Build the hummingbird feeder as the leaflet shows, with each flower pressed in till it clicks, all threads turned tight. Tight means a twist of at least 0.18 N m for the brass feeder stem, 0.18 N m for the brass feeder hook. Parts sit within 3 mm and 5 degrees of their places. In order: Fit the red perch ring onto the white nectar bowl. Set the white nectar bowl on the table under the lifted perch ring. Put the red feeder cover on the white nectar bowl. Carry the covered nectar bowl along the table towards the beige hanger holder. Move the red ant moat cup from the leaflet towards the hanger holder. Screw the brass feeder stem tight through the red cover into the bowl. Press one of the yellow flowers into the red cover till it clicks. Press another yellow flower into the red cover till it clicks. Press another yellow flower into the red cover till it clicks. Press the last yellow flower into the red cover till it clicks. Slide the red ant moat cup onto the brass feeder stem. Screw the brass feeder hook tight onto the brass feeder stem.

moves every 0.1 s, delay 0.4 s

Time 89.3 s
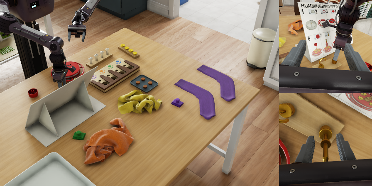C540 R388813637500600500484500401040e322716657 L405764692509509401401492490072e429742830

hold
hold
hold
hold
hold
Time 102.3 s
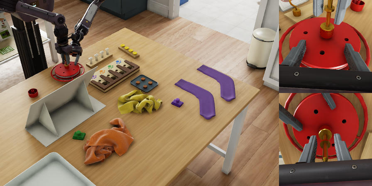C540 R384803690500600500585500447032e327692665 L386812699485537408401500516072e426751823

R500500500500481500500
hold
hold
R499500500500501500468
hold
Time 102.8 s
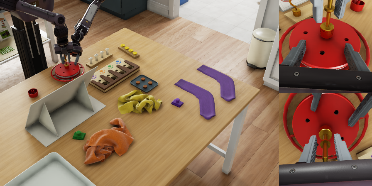C540 R384803690500600499593501536032e328690667 L386812699485537408401500516072e426751823

hold
hold
hold
hold
R500500500501512500500
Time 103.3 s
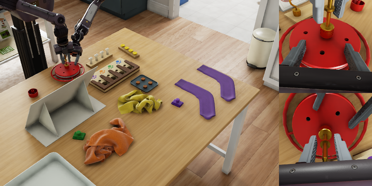C540 R384803690500600499592500539032e328689667 L386812699485537408401500516072e426751823

R500500500501533500500
R500500500500547499500
R500500499500551499500
R500500500500552500500
R500500500500552499500
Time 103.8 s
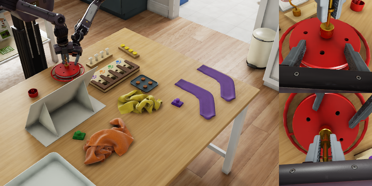C540 R384803690499600500595501532017e328690666 L386812699485537408401500517072e426751823

R500500500500552499500e497511495
R500500500500551500500
R500500500500552500500
R500500500500552500500
R499500500500552500500
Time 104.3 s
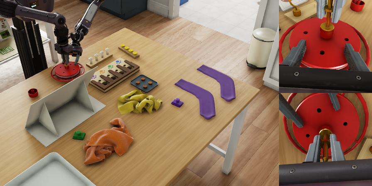C540 R384803690500600500581500442017e326698662 L386812699485537408401500516072e426751823

R499500500499552500500
R499500500499552500500e500507499
R499500500500552500500e501498501
R500500500500552500500
R500500500500552500500e502502501
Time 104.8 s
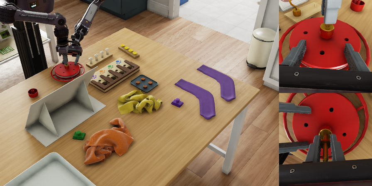C540 R384803690500600500496500400017e324704660 L386812699485537408401500516072e426751823

R500500500500552500500e503498502
R500500500500552500500
R500500500500552500500e500499500
R500500500500552500500
R500500500500552500500e503498502
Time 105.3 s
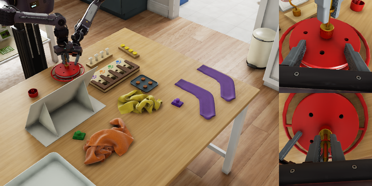C540 R384803690500600500414500449017e324706659 L386812699485537408401500517072e426751823

R500500500500551500500
R500500500500552500500e502503501
R500500500500552500500e503499502
R500500500500552500500
R500500500500552500500e501499501
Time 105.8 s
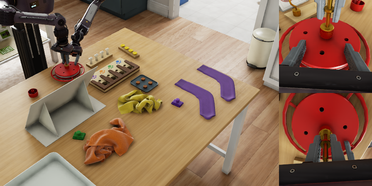C540 R384803690500600500410500544017e324706659 L386812699485537408401500516072e426751823

R500500500500552500500e501497501
R500500500500552500500
R500500500500552500500
R500500500500552500500e500509499
R500500500500540500500
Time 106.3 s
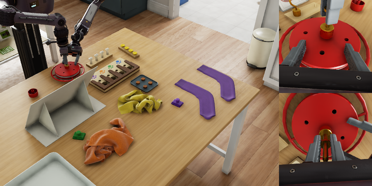C540 R384803690500600500487500599017e324706659 L386812699485537408401500517072e426751823

R500500500500519500500
R500500500500505500500
hold
hold
R500500500500500500515
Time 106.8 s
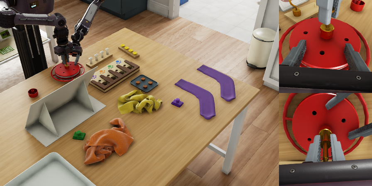C540 R384803690500600500573500568017e323710658 L386812699485537408401500516072e426751823

hold
hold
hold
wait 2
R499500499500488500500
R499500499500467500500
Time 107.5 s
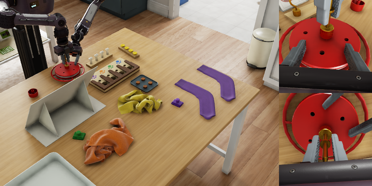C540 R384803690500600500574500567030e323710658 L386812699485537408401500516072e426751823

R499500500500453500500e502490502
R499500500500449500500
R500499500500448500500
R500499500500448500500e504486504
R499500500500448500500
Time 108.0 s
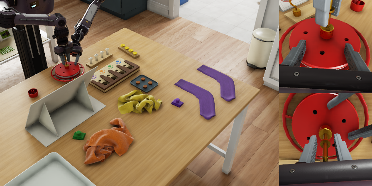C540 R384803690500600500557500582032e323709658 L386812699485537408401500516072e426751823

R499500500500448500500
R499500500500448500500
R499500499500448500500e505487506
R500499499500448500500
R500499500500449500500
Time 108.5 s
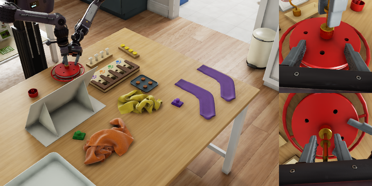C540 R384803690500600500462500593032e324702660 L386812699485537408401500516072e426751823

R499500500500449500500e505487507
R499500500500448500500
R500500500500448500500e503495504
R499500500500448500500
R499500499500448500500e500500500
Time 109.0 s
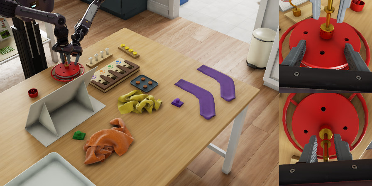C540 R384803690500600500402500519032e326696663 L386812699485537408401500516072e426751823

R500500499500449500500
R499500500500449500500e500502499
R499499500500448500500
R499500500500448500500e500503499
R500500500500448500500
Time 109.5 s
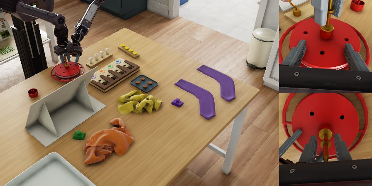C540 R384803690500600500431500428032e328692665 L386812699485537408401500516072e426751823

R499501499501448500500e500503499
R500500499500448500500
R499500499500448500500e501502500
R499499500500448500500
R499500500500448500500e500502499
